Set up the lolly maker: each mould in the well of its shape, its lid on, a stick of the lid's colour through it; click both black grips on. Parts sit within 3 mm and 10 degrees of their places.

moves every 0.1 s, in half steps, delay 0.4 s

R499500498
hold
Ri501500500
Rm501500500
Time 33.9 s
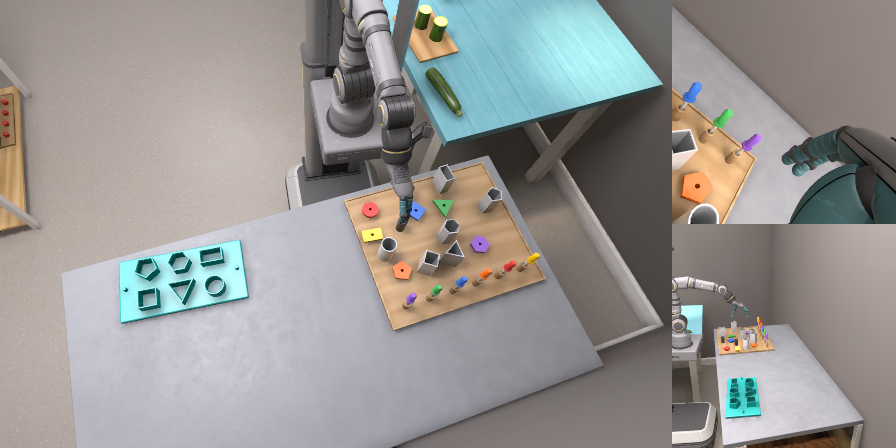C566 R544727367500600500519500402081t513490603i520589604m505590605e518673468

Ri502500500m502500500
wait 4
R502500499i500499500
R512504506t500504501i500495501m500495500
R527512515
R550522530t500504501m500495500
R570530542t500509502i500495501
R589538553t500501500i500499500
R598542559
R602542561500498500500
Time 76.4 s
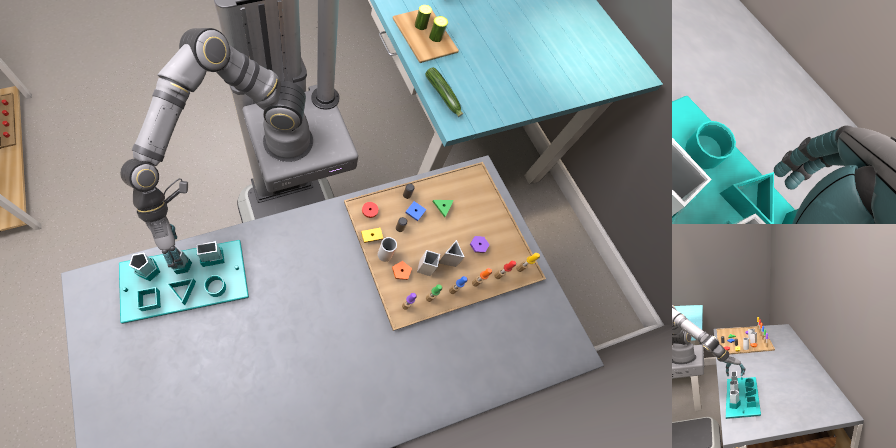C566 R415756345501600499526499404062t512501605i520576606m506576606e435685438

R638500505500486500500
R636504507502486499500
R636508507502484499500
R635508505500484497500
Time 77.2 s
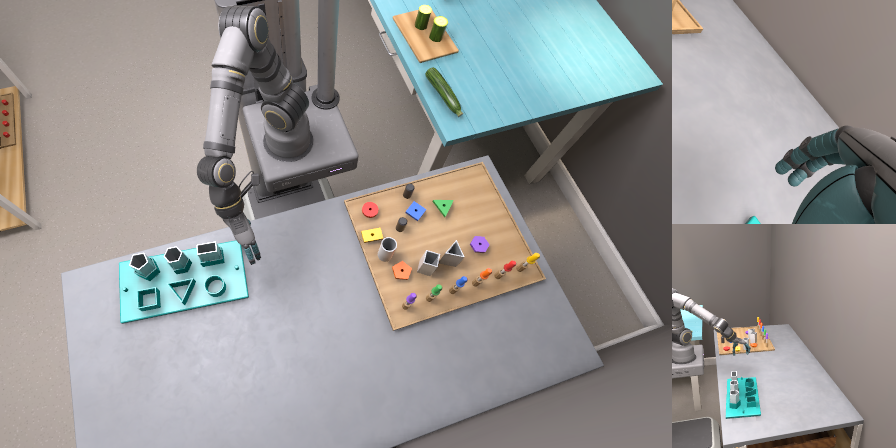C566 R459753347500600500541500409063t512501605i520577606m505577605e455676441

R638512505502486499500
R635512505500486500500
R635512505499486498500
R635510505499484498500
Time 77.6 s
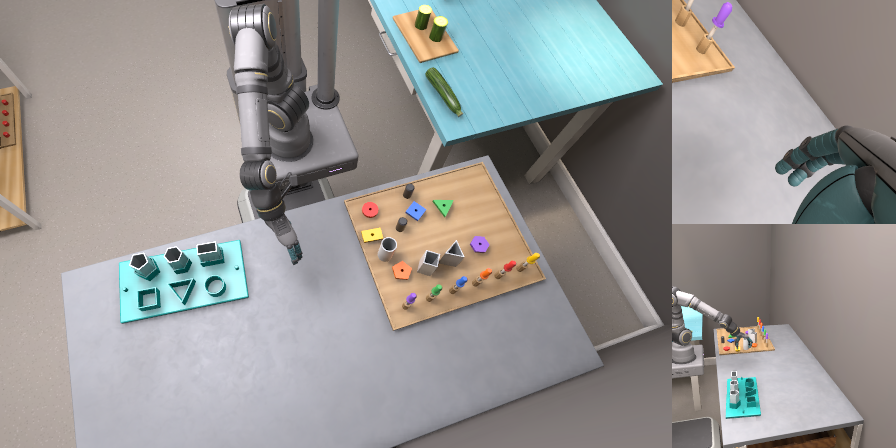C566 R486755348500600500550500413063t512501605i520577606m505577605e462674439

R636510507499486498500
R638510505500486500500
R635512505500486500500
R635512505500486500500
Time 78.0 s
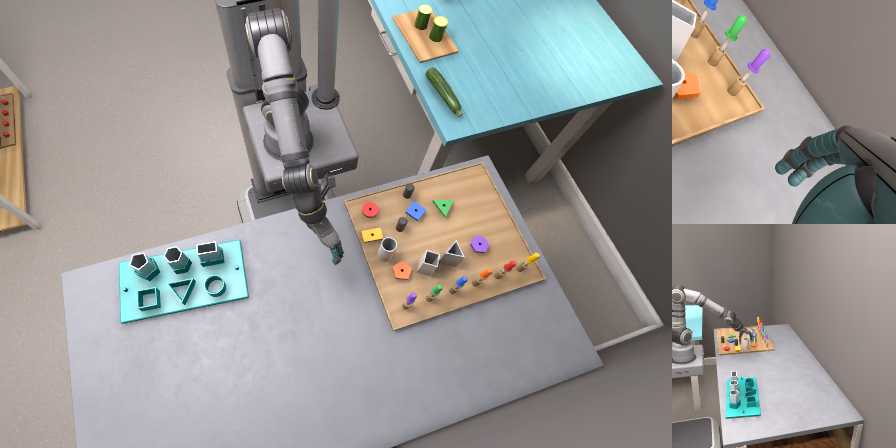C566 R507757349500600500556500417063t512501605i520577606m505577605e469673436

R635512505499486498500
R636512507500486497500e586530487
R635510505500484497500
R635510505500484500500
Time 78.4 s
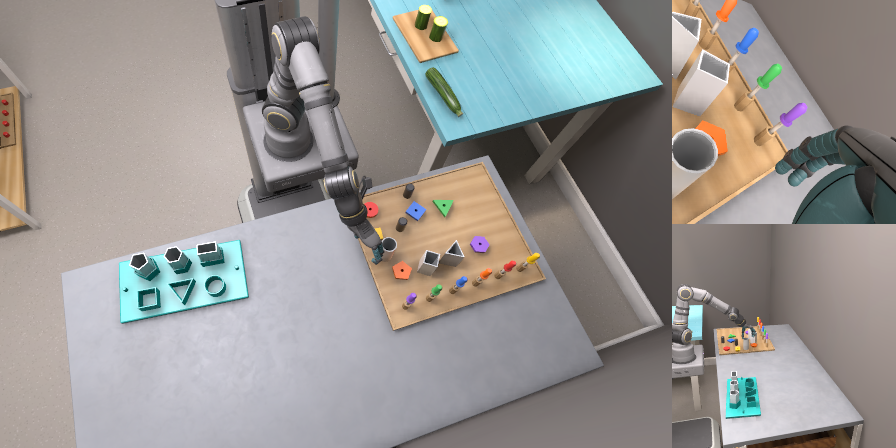C566 R534760350500600500564500423063t512501605i520577606m505577605e487675431

R635510505500486500500
R635512505499488498500
R630512506499490498500
R621510503499492498500
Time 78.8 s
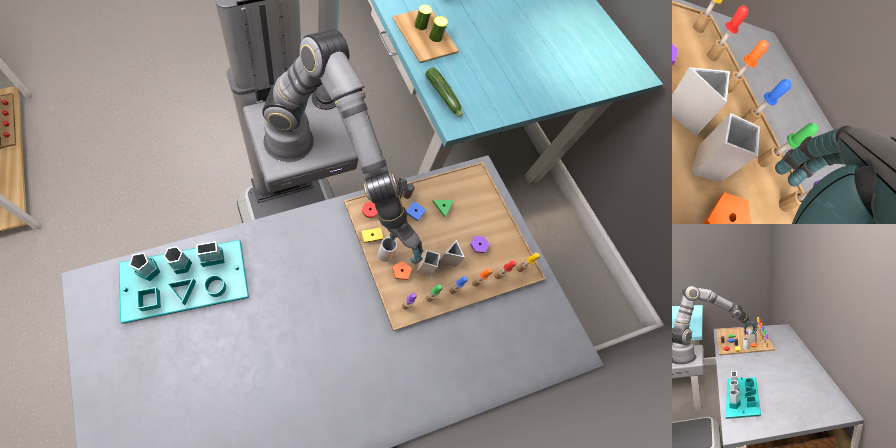C566 R556761352500600500570500428063t512501605i520577606m505577605e498679430

R596508504
R567504502
R536500500
hold
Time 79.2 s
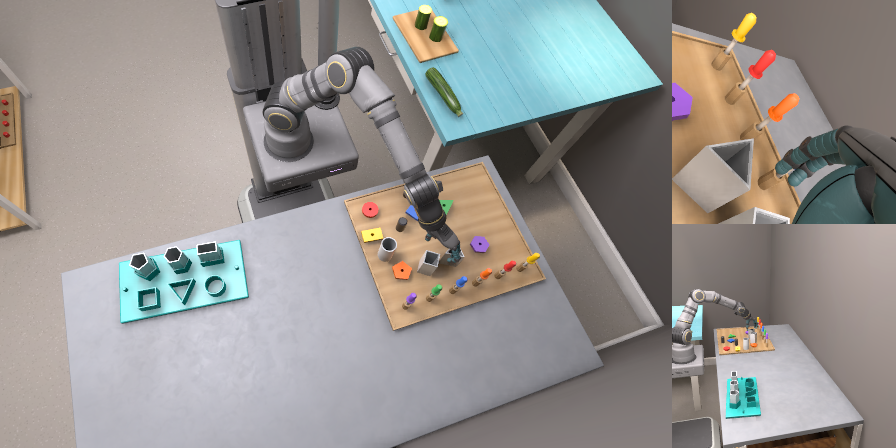C566 R579764353499600500575501433063t512501605i520577606m505577605e512688427

hold
hold
R499500498
hold
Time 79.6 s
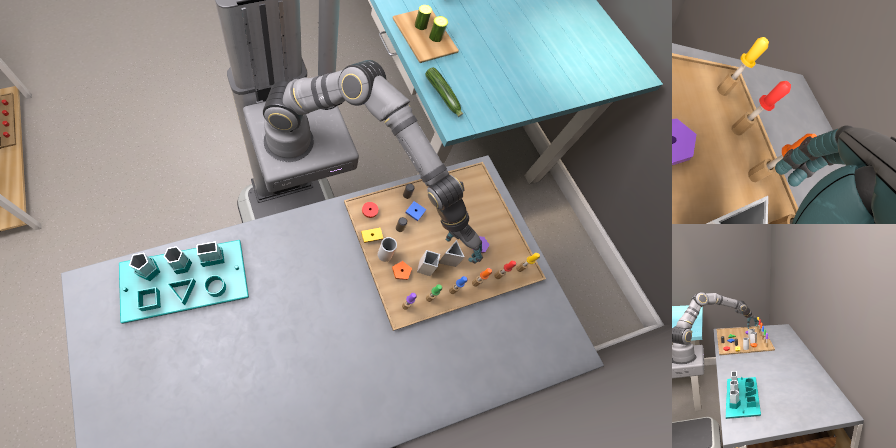C566 R591765354500600500576500435063t512501605i520577606m505577605e520696426

R496506498t500505500i500497499m500494500
R493520498t500511500i500491499m500489500e507506502
R493532498t500512500i500489500m500488500
R494540499t500511500i500487500m500488500
R497538500t500510500i500488500m500488500
R497530500t500497500i500488500m500489500
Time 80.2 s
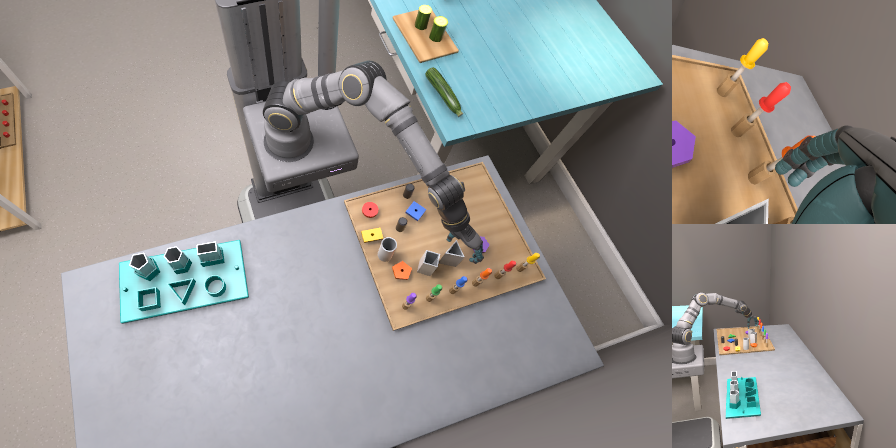C566 R591765353500600500576500434061t512502605i520576606m505576605e521696426

R499520498t501504499i499498499m500499499
Rt501514497i499498499m500499498
Rt502523495i498497498m500498498
R497504500t502520496i499494499m500495499
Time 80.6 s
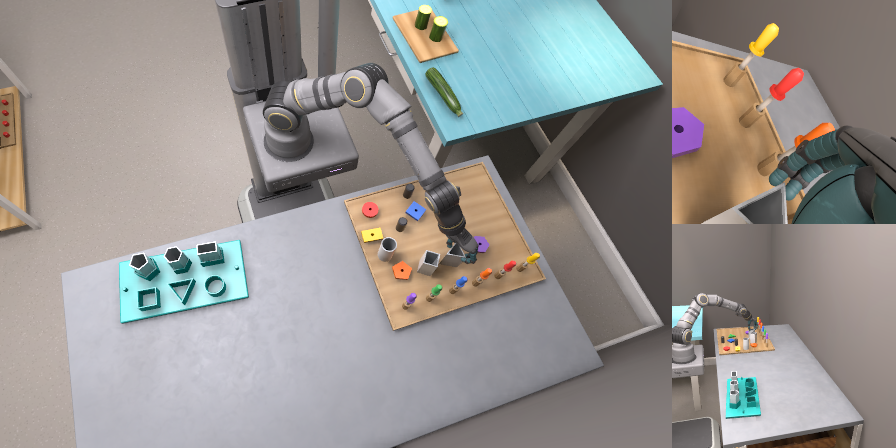C566 R591772353500600500576500434033t512515605i521560605m505560605e522698425

Rt501519496i498489498m500490498
Ri498488498
R499494498m501489497
R497480500t501518495m501490497
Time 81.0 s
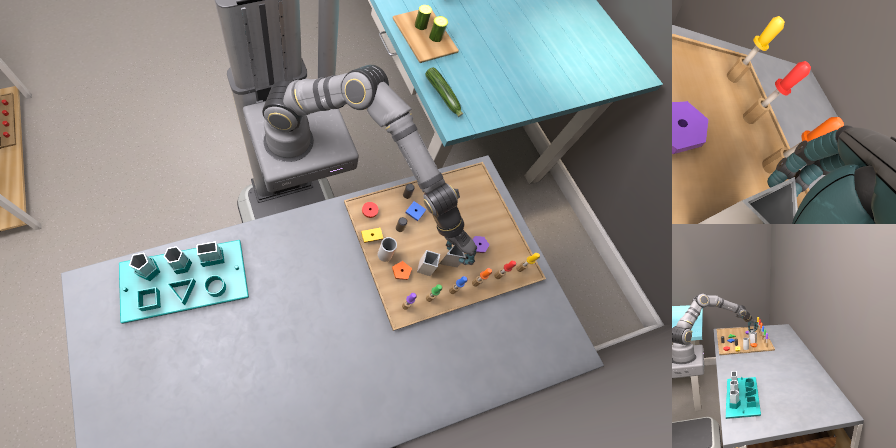C566 R591773353500600500576500434030t513517604i520561605m505560604e522699425

R497450500
R496414498500502500500
R494388495500504500500
R489374489500506500500
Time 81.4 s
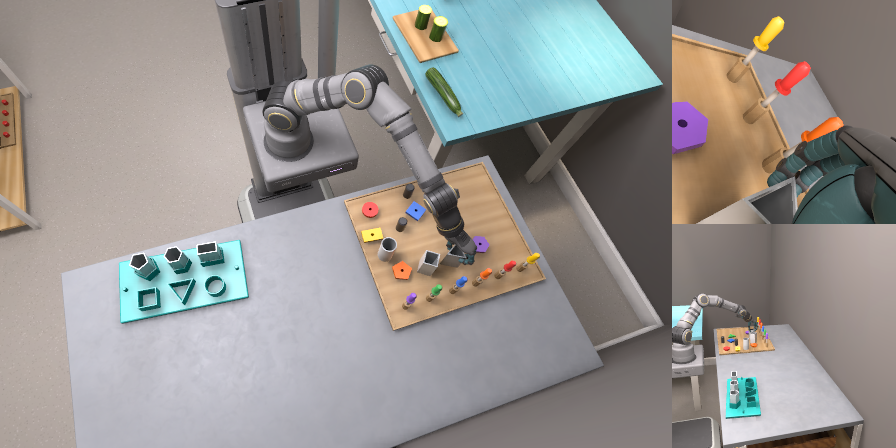C566 R591773353500600500576500434029t513518604i521560605m504559605e522699425

R483370481500508500500
R474370472500510500500
R461380459500510500500
R447394445500510500500
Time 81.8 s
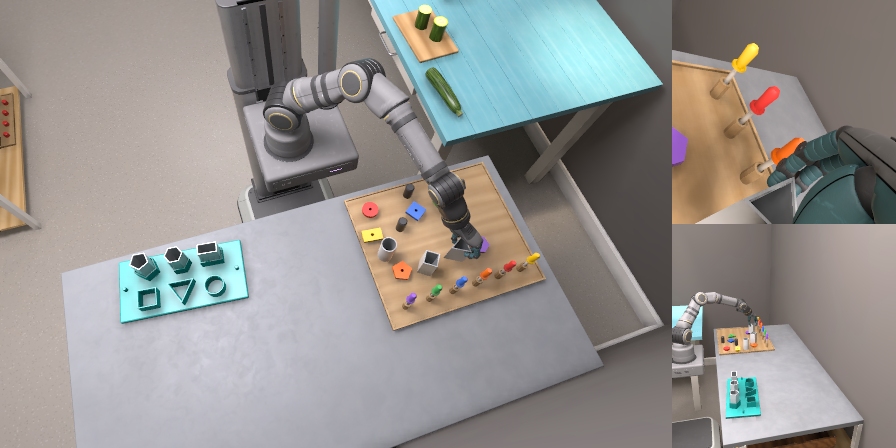C566 R590758353500600500575500433029t513518604i521560605m505559605e520695427

R431422427500510500500e485502461
R419454414502510499500
R406480413500510500500
R393494423500508500500
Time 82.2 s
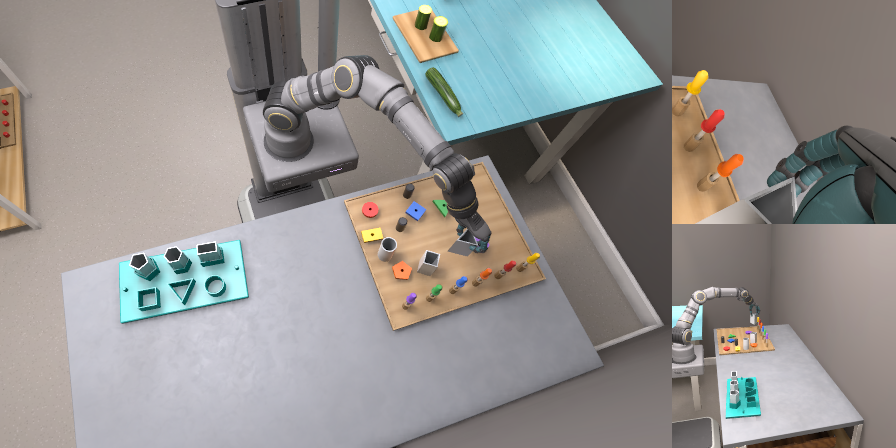C566 R586736348500600500571500429029t513518604i521560605m505559605e516692426

R381498440500508500500
R373500459500510500500
R367500478500510500500
R365500495500510500500
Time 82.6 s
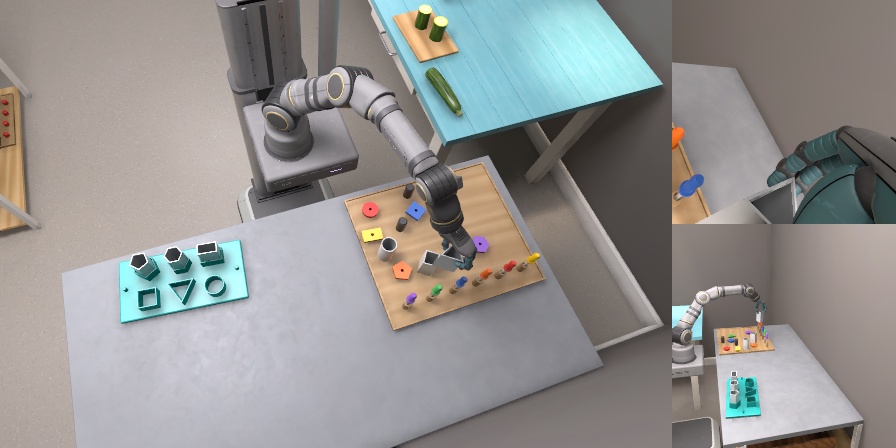C566 R571728333500600500566500425029t513518604i521560605m505559605e513692419

R364500511500510500500e442456537
R366502519501510502500e439458542
R368506525501510502500e432460542
R369512530501510502500e423464541
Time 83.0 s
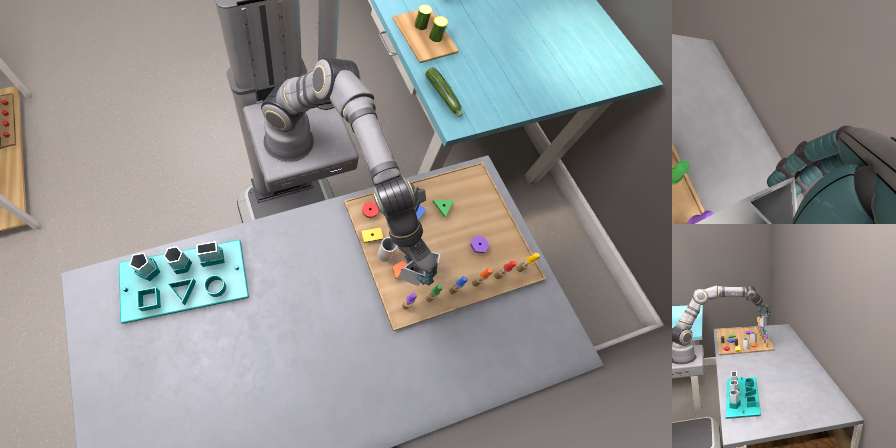C566 R549728326501600500562500422029t513518604i521560605m505559605e505687418

R373526532501510502500
R380544531501508502500
R394568526500508500500
R410588521500508500500
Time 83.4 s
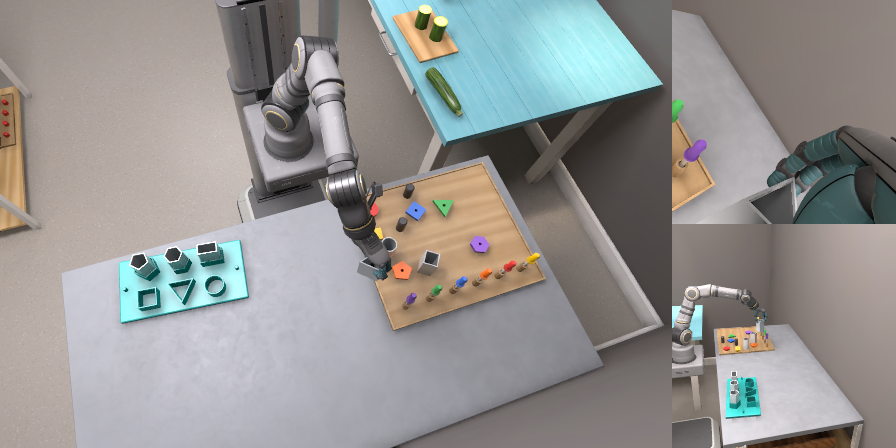C566 R526729329500600500557500418029t513518604i521560605m505559605e493679425

R432604517501508502500
R453612511501508502500
R472604506
R484582502
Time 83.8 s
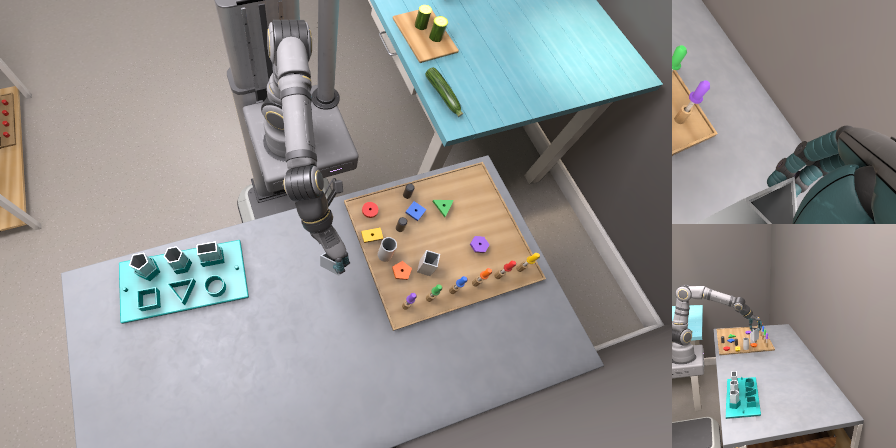C566 R505738335501600500553499415029t513518604i521560605m505559605e480674431

R493552500
R497526500
hold
hold
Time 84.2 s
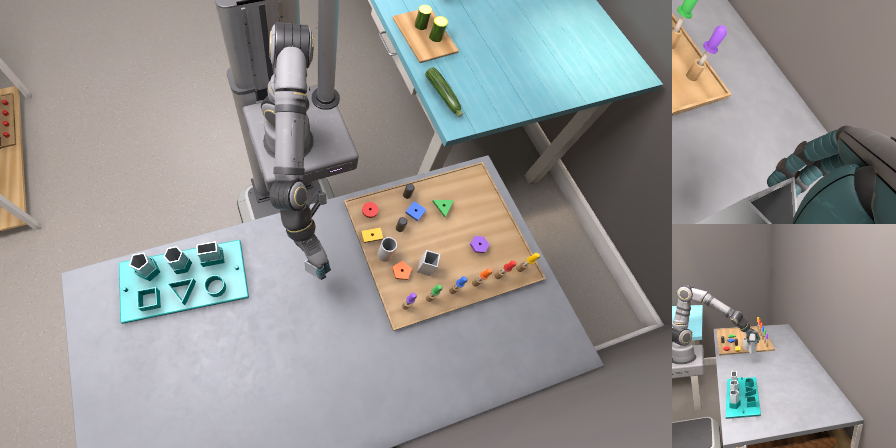C566 R497758337500600500549500413029t513518604i521560605m505559605e482675428

hold
hold
B495493500
B488482500
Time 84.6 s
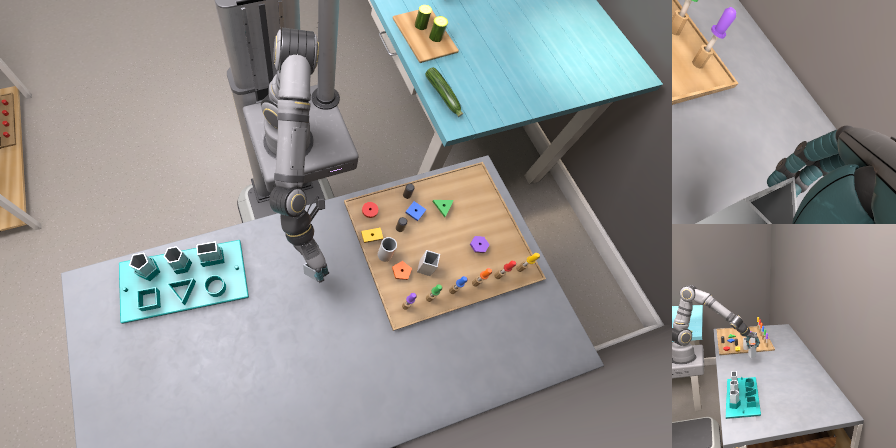C566 R497762337500600500549500413029t513518604i521560605m505559605e483676426

Rt500518495 B484475500
B487479500
hold
hold
hold
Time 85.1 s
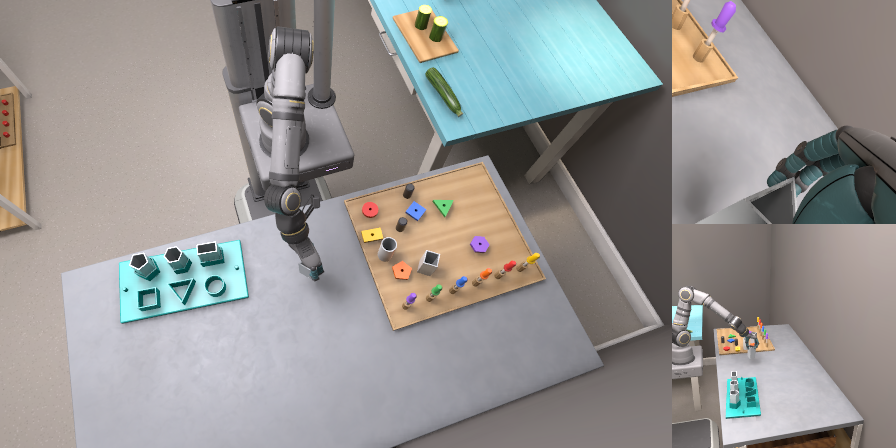C566 R492762338500600500549500413029t513518604i521560605m505559605e480676427

hold
hold
hold
hold
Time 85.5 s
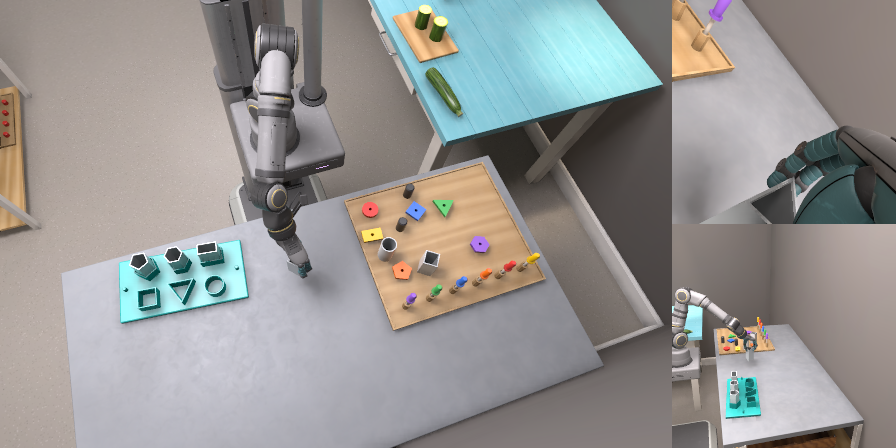C566 R487762339500600500549500413029t512518604i521560605m505559605e473676428

R482498496
R461496492500502500500
R427494488500506500500
R401492483500510500500
R379490480500512500500
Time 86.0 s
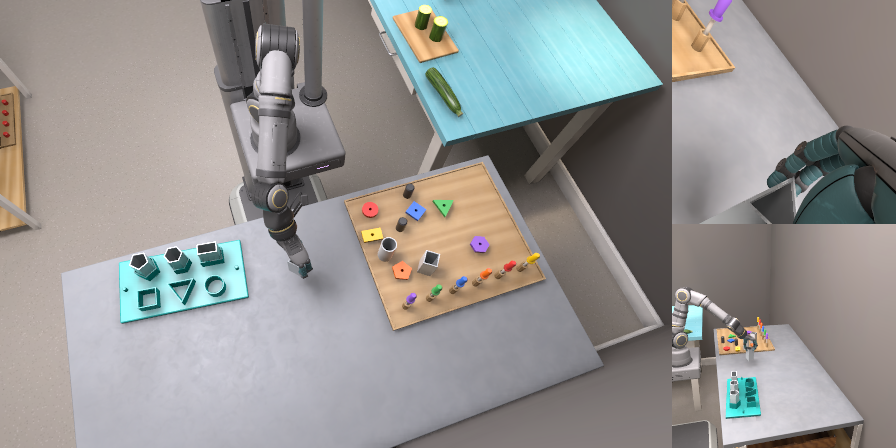C566 R487761339500600500549500413029t512518604i521560605m505559605e473676428

R368488475500514500500
R363488476500516500500
R363490476500516500500
R363490476500516500500e494526439
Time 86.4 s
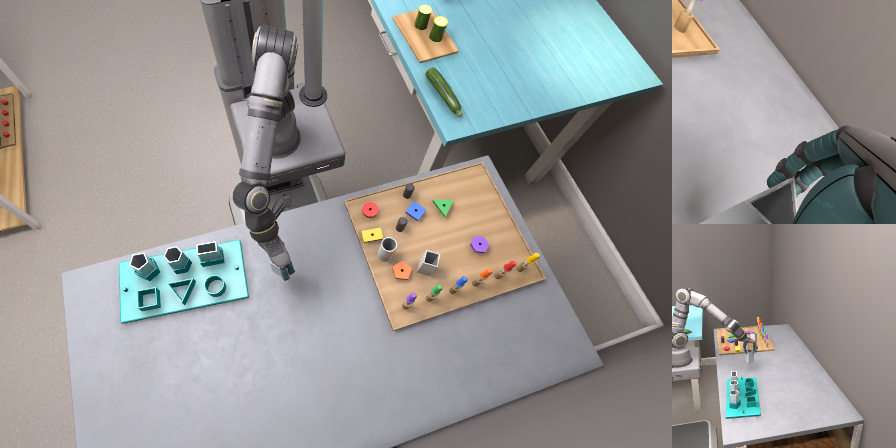C566 R474760337500600500546500411029t512518604i521560605m505559605e472676427

R363490476501516502500t502518496i498488497e487530434
R363490476501516502500e479534433
R365492478498516501500e466538433
R367500478498514501500
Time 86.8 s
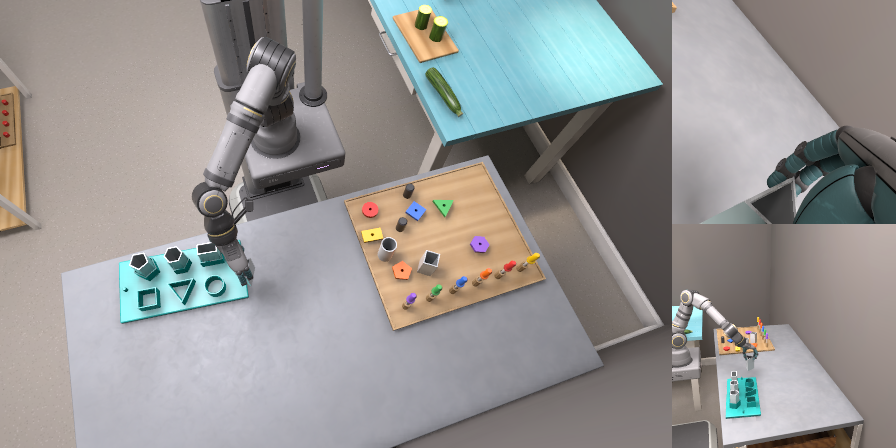C566 R447758332501600500536500407029t512518604i521560605m505559605e471679417

R379510480500512500500
R409522484500510500500
R441528489
R474522495t503520495
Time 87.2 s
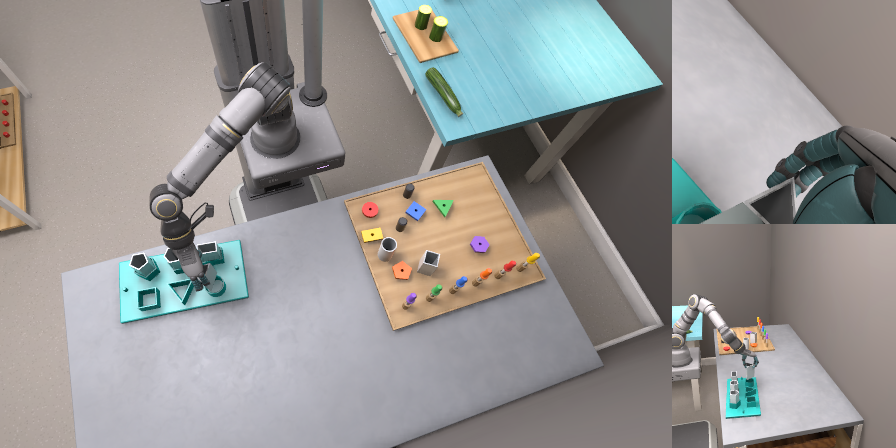C566 R426757328500600500528500404029t512517604i521559605m505559605e468684408

hold
hold
hold
R501504502497502502500
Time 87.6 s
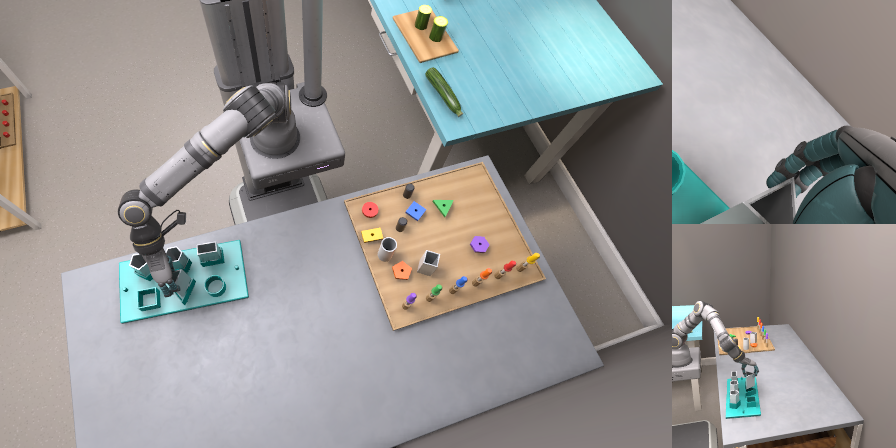C566 R411761326501600500523500403029t512517604i521559605m505559605e460691399

R498510504495506504500
R498516504
R500520503
R500528500
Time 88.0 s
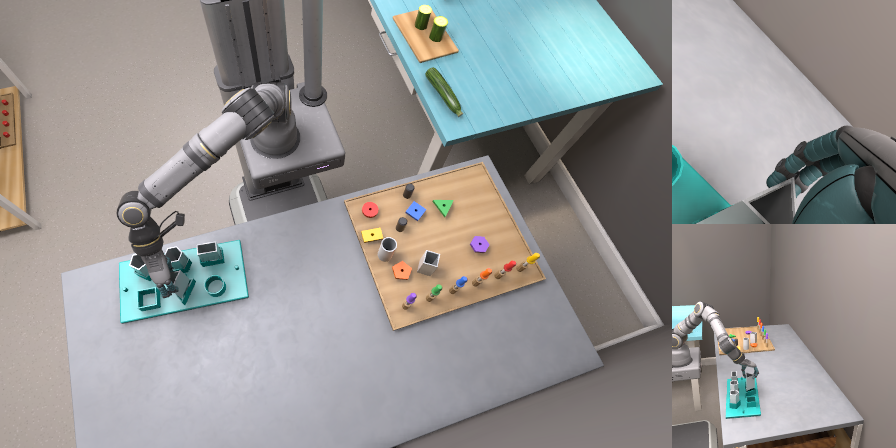C566 R410762326500600500523500403029t513517604i521559605m505558605e459692398

R500532500
R500534500
R500532500
R500526500
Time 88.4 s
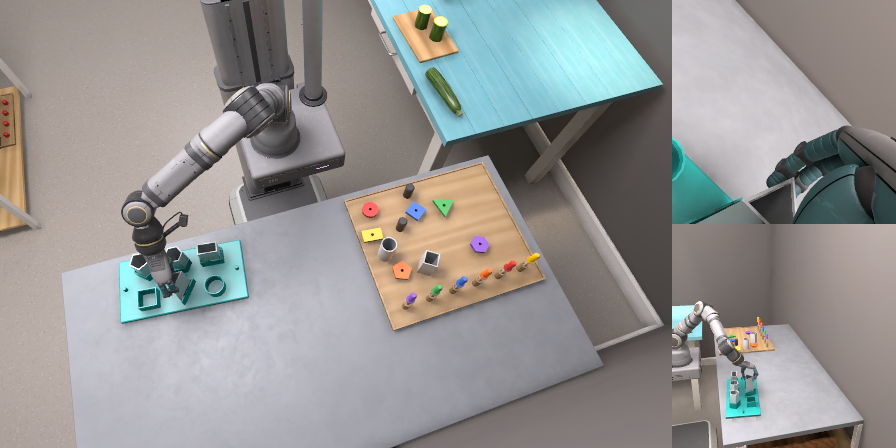C566 R410764326499600498521498402029t513517604i521559605m505558605e459692398

R500518500
R502510499
hold
hold
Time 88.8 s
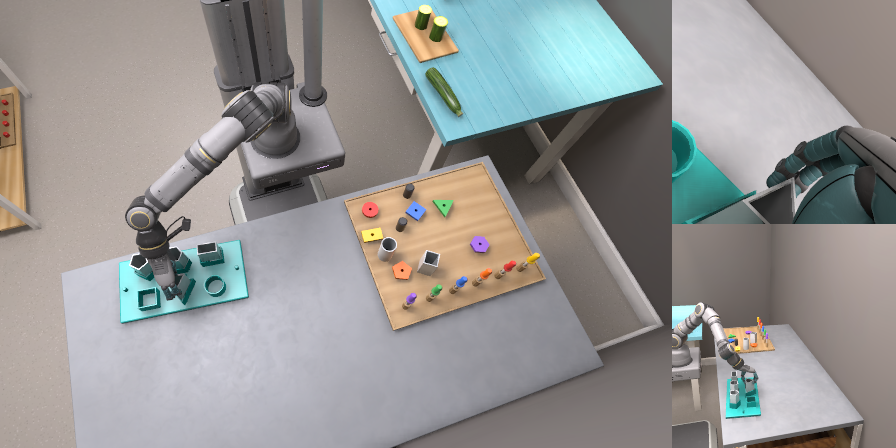C566 R410770326499600498521498402029t513517604i521559605m505558605e459693397

R502502499t501510499i498494499m501495499
R502500499t500501500i500500501m500500501
Rt500499500i500501500m500501500
R500498500t500499500i500501500m500502500
R500486500t500498499i500502499m500502499
R503466500t500498500i500503500m500503500
R511440501t500493500i499510500m500510500e516480518
R525424503500498500500t500488500i499515500m501516500e525472529
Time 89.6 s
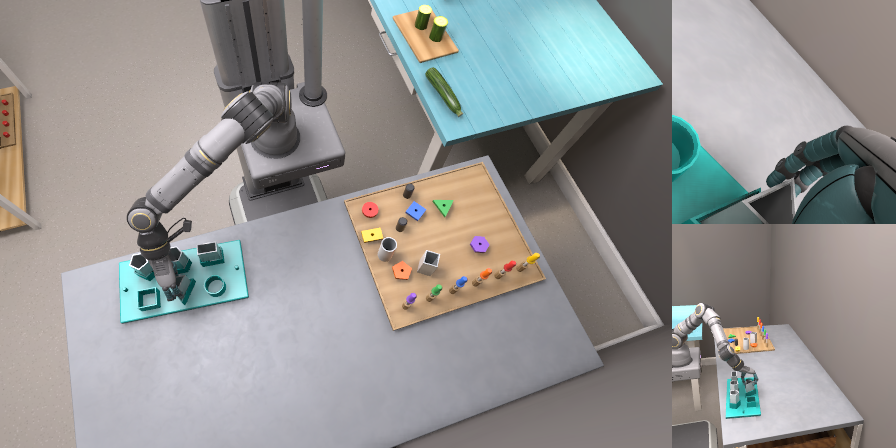C566 R410772326499600498521498402033t513515605i521561606m504560605e458694396

R555424506500492500500t500489500i499513500m501514500e534464542
R586436510500486500500e540456552
R611454513500480500500e541456560
R622470515500476500500
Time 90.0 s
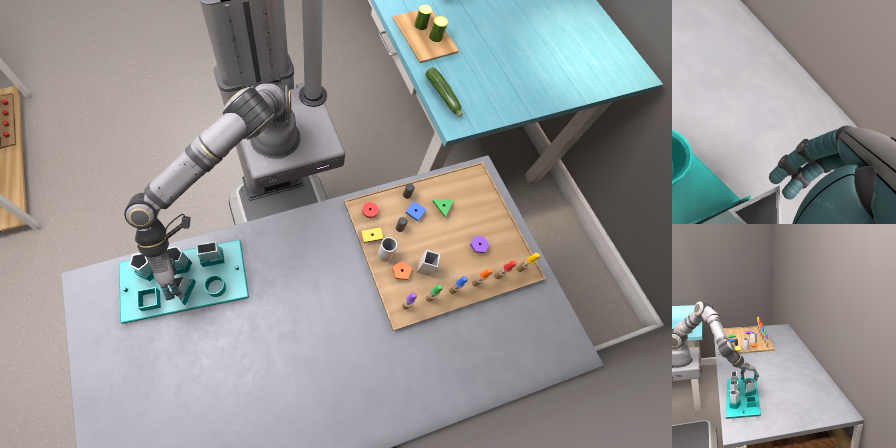C566 R411765326499600498521498402044t513510604i521568606m505567605e459692398

R628484516502474499500
R629492517502474499500
R629498517502474499500
R629502514502474499500
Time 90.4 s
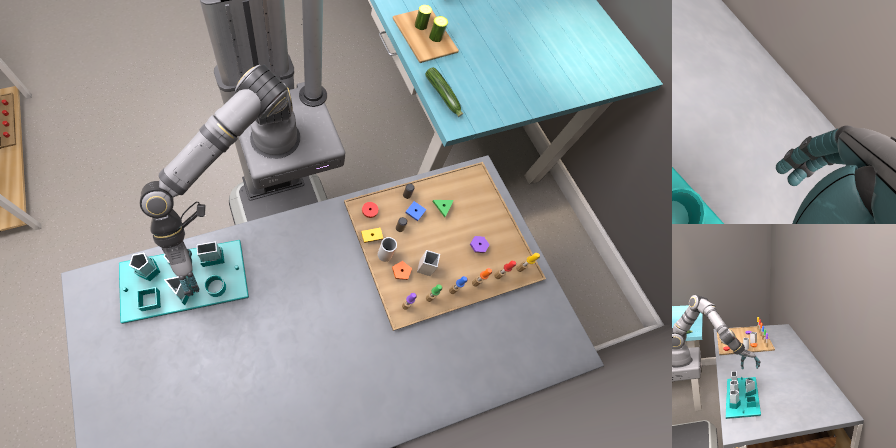C566 R426754328498600497529498404064t512501604i520578606m505578605e466685406

R629506514502472499500
R629508514502472499500
R629510517502472499500e515494523
R629512517502472499500
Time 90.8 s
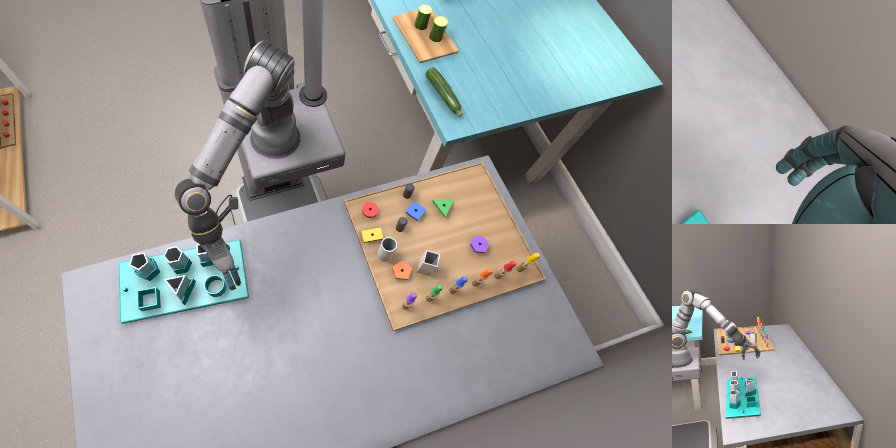C566 R449753331499600498544498410064t512501604i520578606m505578605e470679418

R628512516500474500500
R628512516500474500500
R628512516502474499500
R629514517502472499500
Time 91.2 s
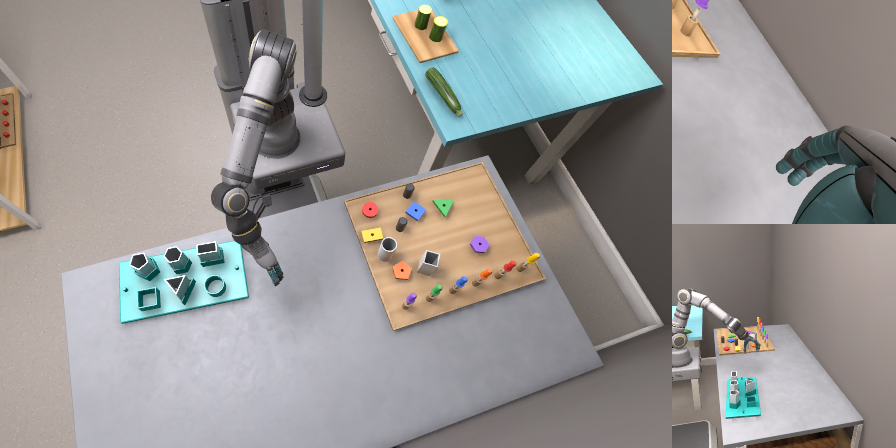C566 R472755334499600498558499419064t512501604i520578606m505578605e471677424

R628514516502472499500
R629514514500472500500
R629512514500474500500
R629512517500474500500e551520488
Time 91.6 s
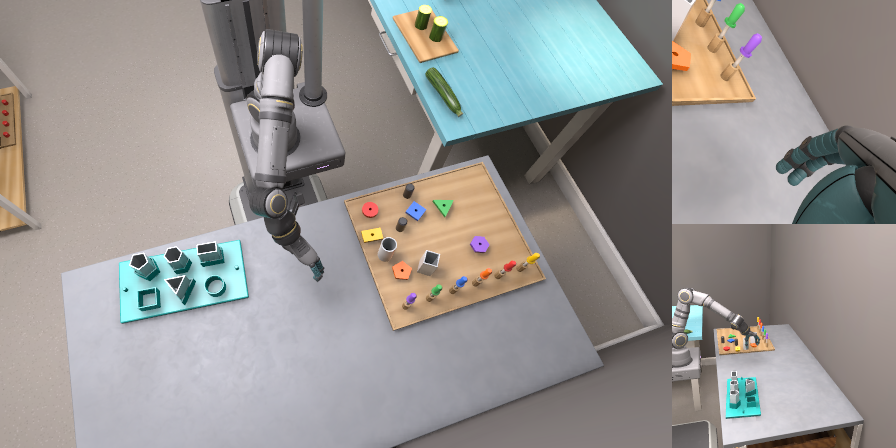C566 R494757337500600499571499429064t512501604i520578606m505578605e475677425

R628512516502474499500
R628514516502472499500
R628514516502472499500
R629514517500472497500
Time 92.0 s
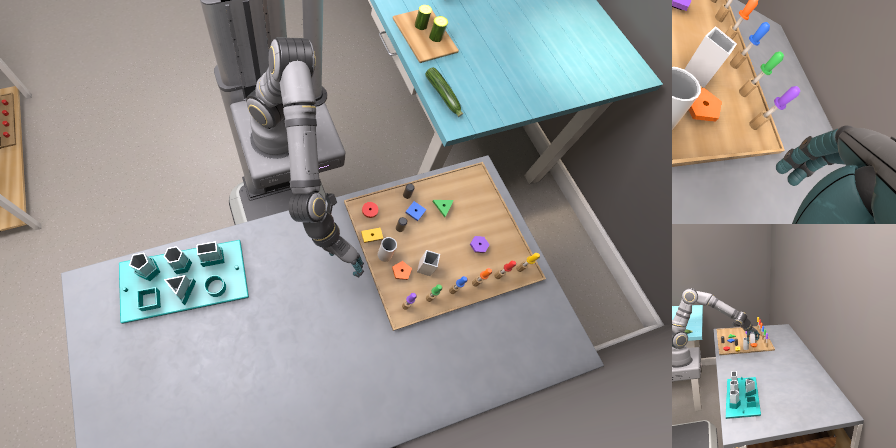C566 R520760341499600499583500444064t512501604i520578606m505578605e483680423

R628512516499474498500
R626512517499476498500
R622512515500482500500e556552485
R614512514502486499500e554554489
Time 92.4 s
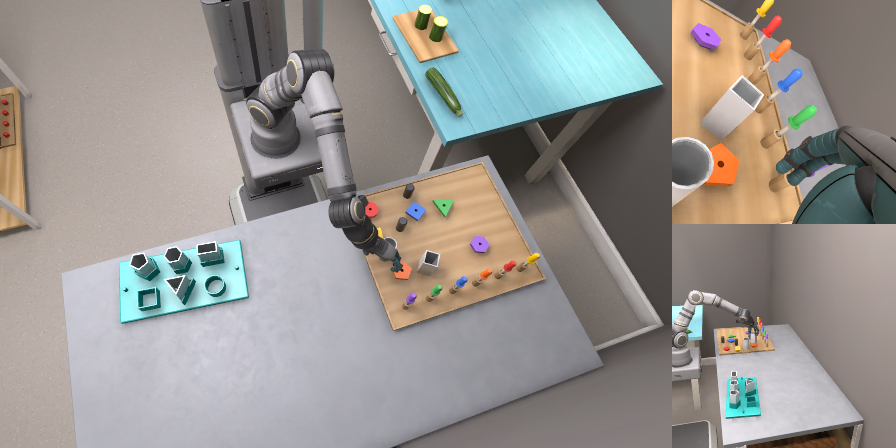C566 R540762343499600500590501457064t512501604i520578606m505578605e491684421

R590510512
R563506510499496498500
R534502504
hold
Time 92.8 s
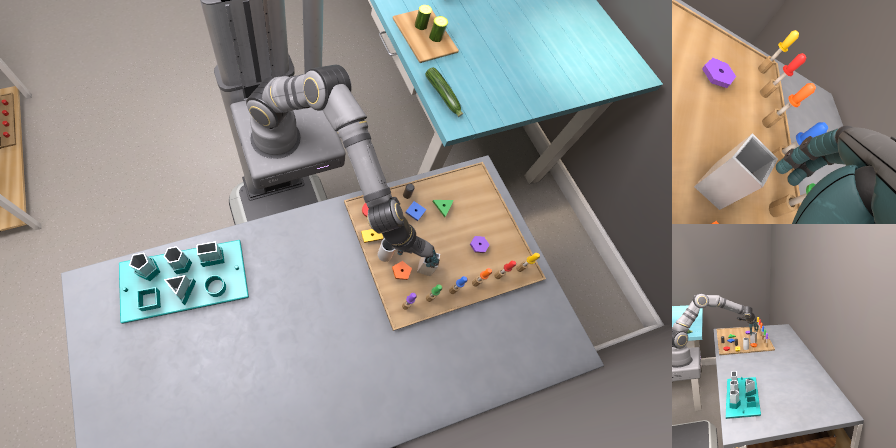C566 R563764346499600500595501469064t512501604i520578606m505578605e500691417

hold
hold
hold
hold
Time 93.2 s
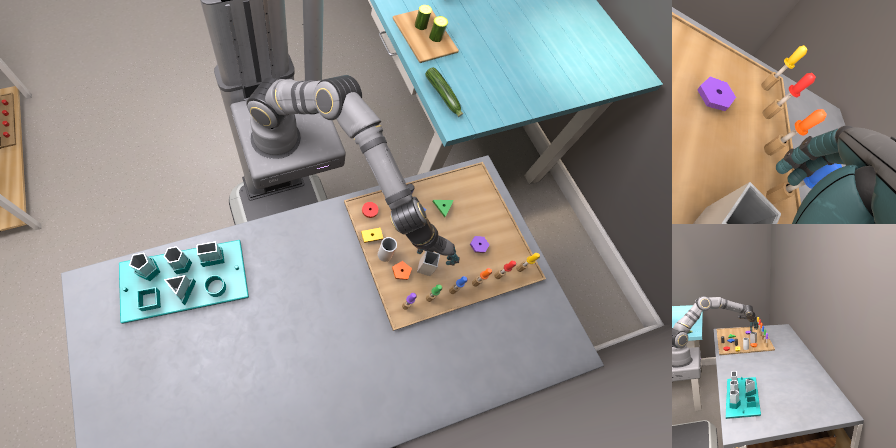C566 R574765348499600500596500472064t512501604i520578606m505578605e507698416

hold
R494498499
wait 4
R499512498t500506500i500496500m500494500
R499526498t500512500i500490500m500489500
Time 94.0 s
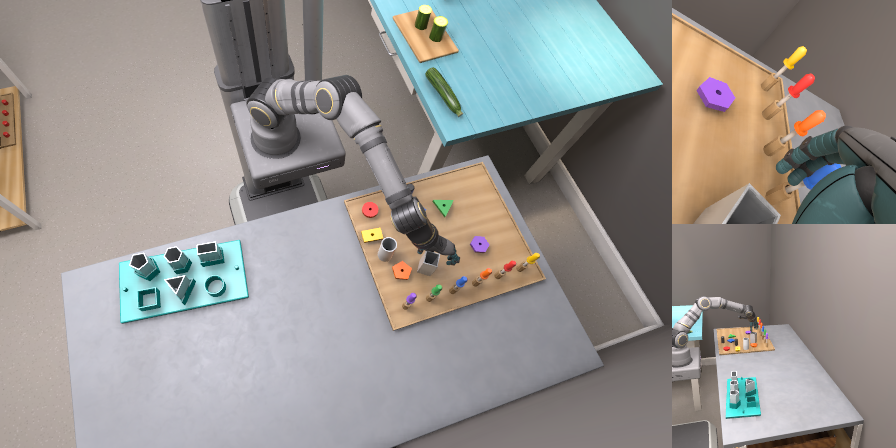C566 R573765348500600500596500472064t512501604i520578606m505578605e506698416

R499538498t500513500i500490500m500488500
R499540498502500499500t500512500i500490500m500488500
R499532498t500510500i500489500m500488500
R499524498t500510500i500488500m500489500
Rt500502499i500499499m500499499
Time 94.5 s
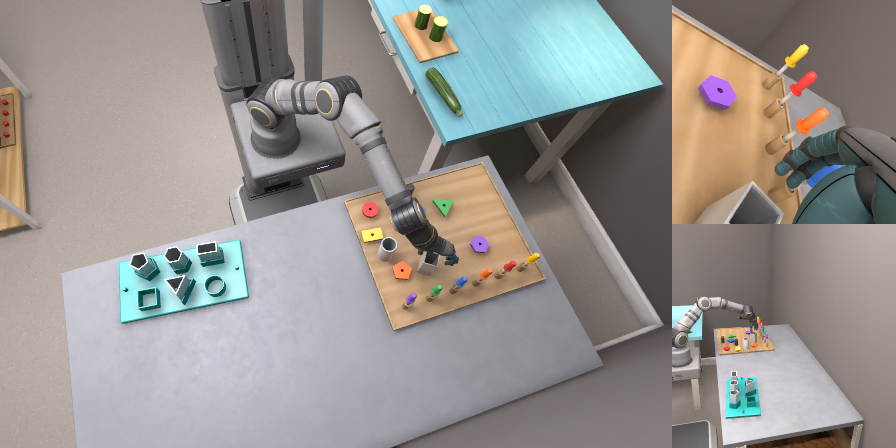C566 R573767348500600500596500472054t513506604i520573606m505572605e507698416

Rt501511498i499498499m500496498
Rt502519495i499494498m499493496
Rt502519495i499492498m499491497
Rt502521495i499490498m499489497
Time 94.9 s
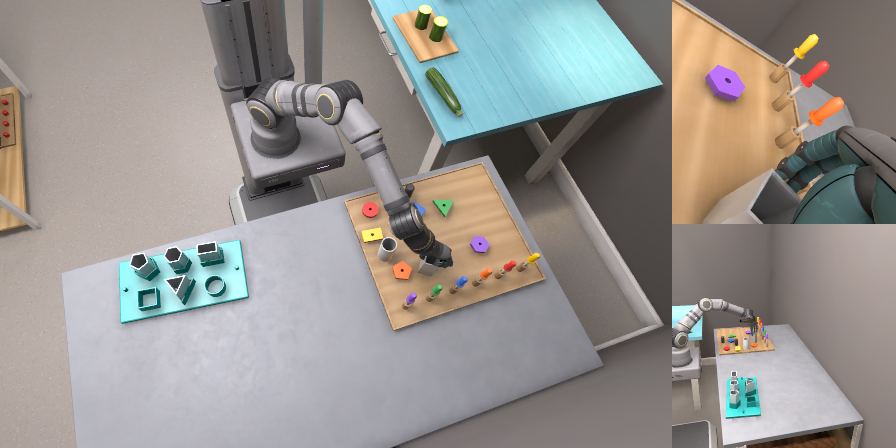C566 R574773348500600500596500472034t512515605i520562606m506561606e507700414

R497500500t502520495
R497486500
R494466499m500489497
R480434497500502500500
R461410495500504500500
